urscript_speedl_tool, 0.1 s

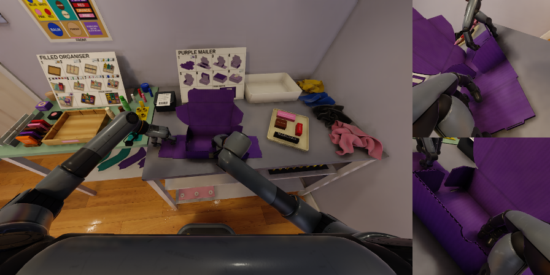R 57 572 352, -2 100 -3, -25 2 97, 61, tips 17 8 123, 27 88 124, 6 82 123, -16 80 121. L -205 587 407, 12 99 3, -97 12 -19, 31, tips 17 -13 108, 27 -77 109, 6 -44 75, -13 -41 67. Base. Head 0 53. Camera 591, 0 79 61, 100 0 0

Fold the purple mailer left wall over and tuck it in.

speedl(in_tool([-0.006, 0.001, 0.000, 0.00, 0.00, 0.00]), a=5) # right
rq_move(97) # right
set_thumb([0.000, 0.000, 0.000]) # right
set_index([0.000, 0.000, 0.000]) # right
set_middle([0.000, 0.000, 0.000]) # right
set_ring([0.000, 0.000, 0.000]) # right
speedl(in_tool([0.001, -0.009, -0.048, 0.04, -0.01, 0.01]), a=5) # left
rq_move(178) # left
set_thumb([0.000, 0.000, 0.000]) # left
set_index([0.000, 0.000, 0.000]) # left
set_middle([0.000, 0.000, 0.000]) # left
set_ring([0.000, 0.000, 0.000]) # left
set_base([0.000, 0.000, 0.00])
set_head([0.00, 0.00])
